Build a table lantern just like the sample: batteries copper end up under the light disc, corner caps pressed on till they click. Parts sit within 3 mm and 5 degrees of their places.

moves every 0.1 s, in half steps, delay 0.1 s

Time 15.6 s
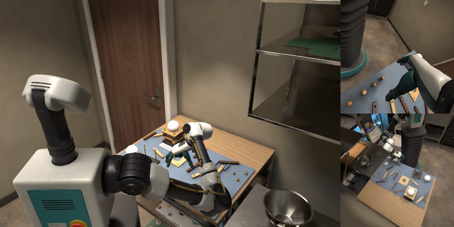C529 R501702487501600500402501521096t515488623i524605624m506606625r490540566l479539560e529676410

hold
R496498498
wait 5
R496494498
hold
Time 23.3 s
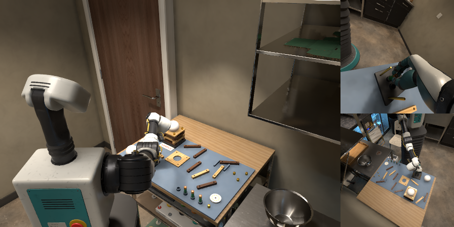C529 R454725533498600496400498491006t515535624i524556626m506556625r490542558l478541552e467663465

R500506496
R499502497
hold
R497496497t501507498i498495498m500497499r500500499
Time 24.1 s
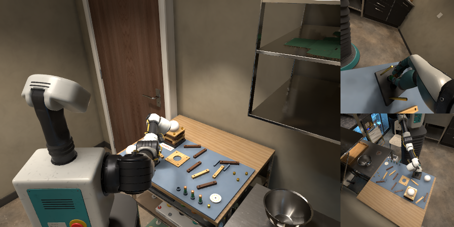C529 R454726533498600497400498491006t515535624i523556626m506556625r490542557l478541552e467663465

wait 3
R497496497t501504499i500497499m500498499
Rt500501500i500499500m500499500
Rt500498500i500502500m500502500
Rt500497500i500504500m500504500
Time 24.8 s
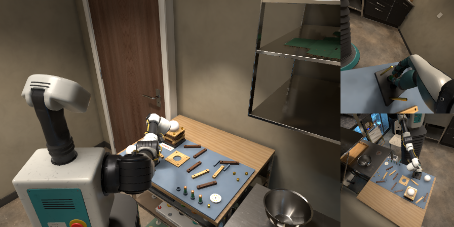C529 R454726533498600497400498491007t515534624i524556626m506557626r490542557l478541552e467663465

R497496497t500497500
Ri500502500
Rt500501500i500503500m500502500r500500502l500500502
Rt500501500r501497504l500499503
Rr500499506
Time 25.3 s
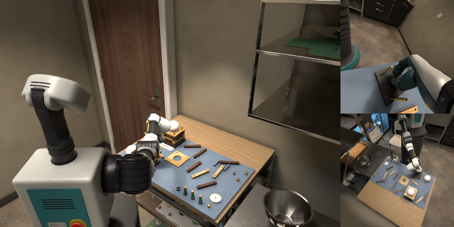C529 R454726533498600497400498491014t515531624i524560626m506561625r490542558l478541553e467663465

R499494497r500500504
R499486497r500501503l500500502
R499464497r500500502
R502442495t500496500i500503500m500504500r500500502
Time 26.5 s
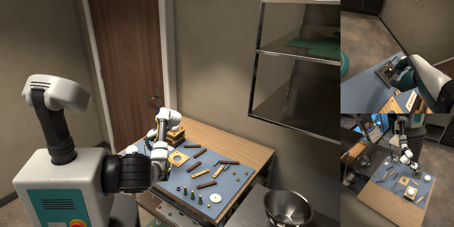C529 R469708530497600498405498531022t515528624i524565626m506565625r490541566l479540559e478680452

R575504483500564500500
R575504483501564498500
R575504483501564498500
R573504482501564498500
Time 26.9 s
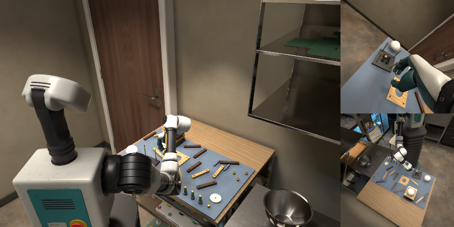C529 R484709528497600499427498569022t515528624i524565626m506565625r490541566l478539560e488688441

R575504483500564500500
R574504485498564499500
R573504484499562497500
R564502484499558497500
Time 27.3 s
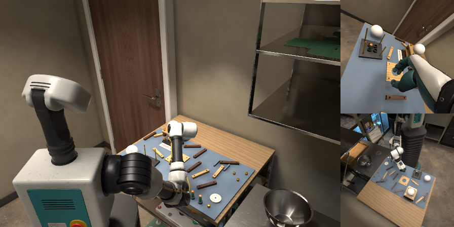C529 R499710525497600500463498593022t515528624i524565626m506565625r490541566l478539560e496691431

R550502487501546498500
R532500492501530498500
R515498496501514498500
R503496497
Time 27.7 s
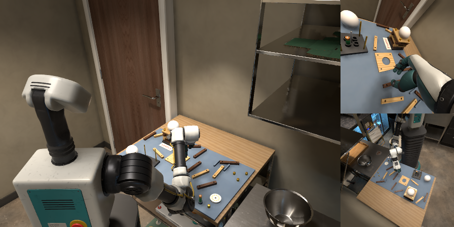C529 R510711522498600501495499600022t515528624i524565626m506565625r490541566l478539560e499693425

hold
hold
R498496499500500500500
B501503498
B503509494
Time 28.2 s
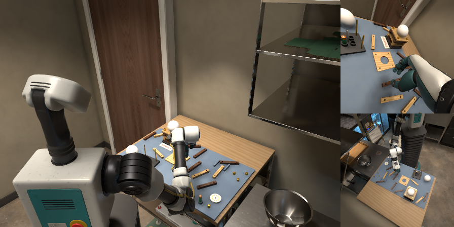C529 R510711522498600501496499600022t515528624i524565626m506565625r490541566l478539560e499693425

B506517489
R491496500 B509525484
B511533479
B514541473
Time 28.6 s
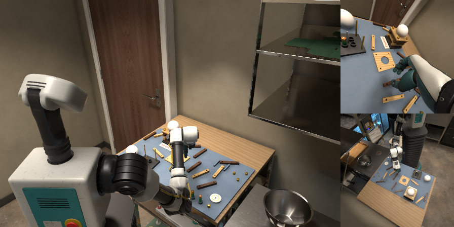C529 R508711522498600501499498600022t515528624i524565626m506565625r490541566l478539560e493693426

B517547469
B520553466
B521557463
B523562459
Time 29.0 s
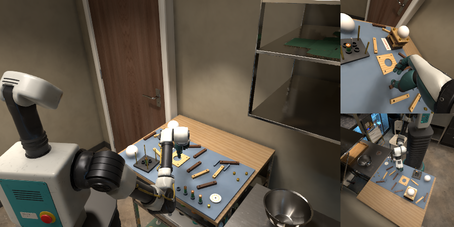C529 R500711521498600502508498600022t515528624i524565626m506565625r490541566l478539560e477693427

B524565457
B525568456
B525567456
B526567456
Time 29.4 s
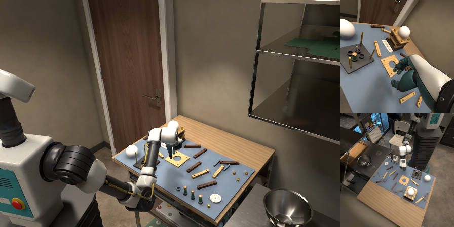C529 R487711522498600502522499598022t515528624i524565626m506565625r490541566l478539560e449693432

B525566456
B524564458
B523560460
B521557463
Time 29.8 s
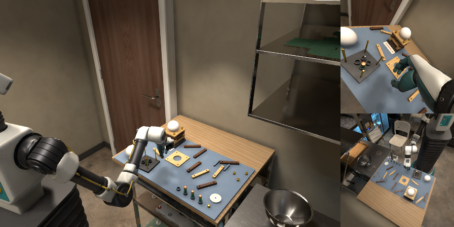C529 R477711524499600502534499594022t515528624i524565626m506565625r490541566l478539560e428693439

B519552466
B517546470
B514539474
B511532479
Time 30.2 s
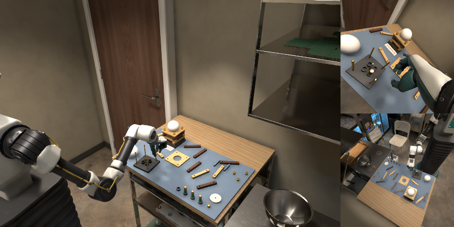C529 R470711527499600502542499591022t515528624i524565626m506565625r490541566l478539560e416693445

B508525484
B506516489
B503508494
hold
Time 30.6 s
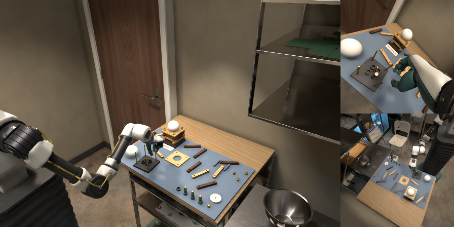C529 R465711528499600502547499588022t515528624i524565626m506565625r490541566l478539560e408693449

hold
hold
hold
hold
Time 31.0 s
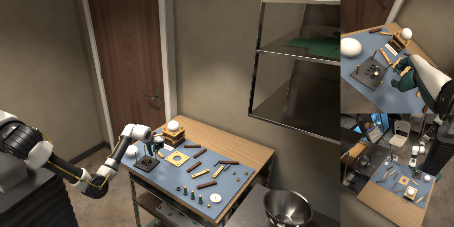C529 R466711528499600502547499588022t515528624i524565626m506565625r490541566l478539560e407693450

hold
hold
hold
R511496485500510500500
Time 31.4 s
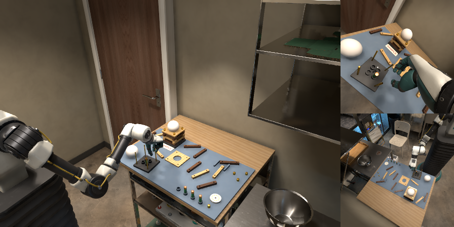C529 R466711528499600502547499588022t515528624i524565626m506565625r490541566l478539560e407693450

R525498469500522500500
R543498447500538500500
R559498432498550499500
R570498421498558499500
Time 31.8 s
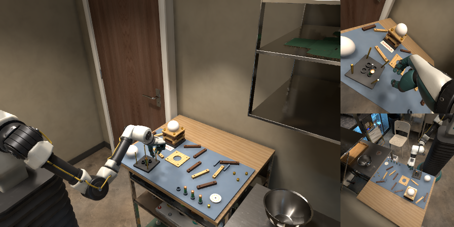C529 R472711521499600502562499579022t515528624i524565626m506565625r490541566l478539560e410692443

R573500419498560499500
R574500417500562500500
R574498417498562499500
R574498417498562499500
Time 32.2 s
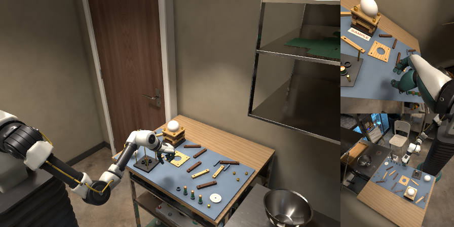C529 R487712505499600502588500548022t515528624i524565626m506565625r490541566l478539560e415688435

R572498416498562499500
R574498417498562499500
R573498419498562499500
R573498419498562499500
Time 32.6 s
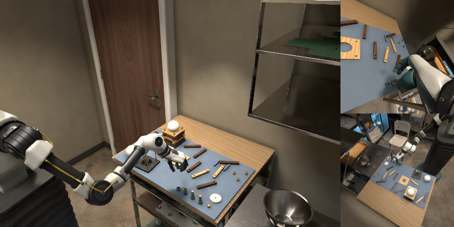C529 R501712489500600501600500508022t515528624i524565626m506565625r490541566l478539560e420684433

R574498417498562499500
R573500419498562499500
R570502421498560499500
R553516438498548499500
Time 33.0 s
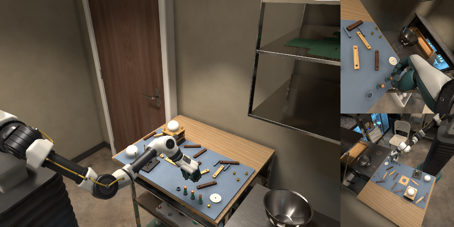C529 R515713475500600501596500471022t515528624i524565626m506565625r490541566l478539560e424679436

R536530457498532499500
R517544477498516499500
R504544491
R496530500
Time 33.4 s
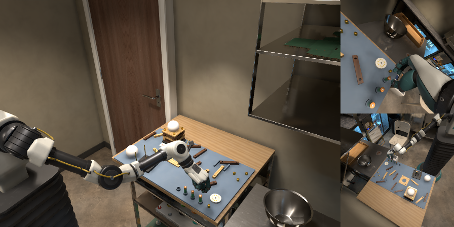C529 R524718465500600500586500449022t515528624i524565626m506566625r490541566l478539560e427675444

hold
hold
R496496498500500500500
hold
hold
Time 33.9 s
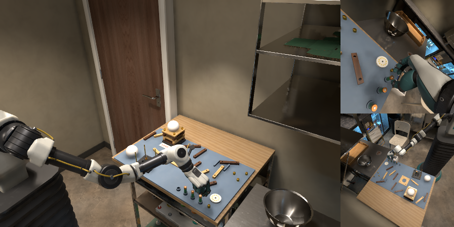C529 R524723465500600500586500448022t515528624i524565626m506566625r490541566l478539560e427676445

R498506499
R496518498
R496526500
R496526500t500505500i500494500m500495500
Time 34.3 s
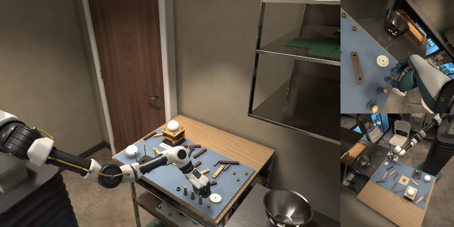C529 R524726465500600500586500448022t515528624i524565626m506566625r490541566l478539560e426676446

R496516500501502498500
R496508498t500505500i500494500m500495500
Rt500505500i500493500m500495500
Rt500504500i500494500m500495500
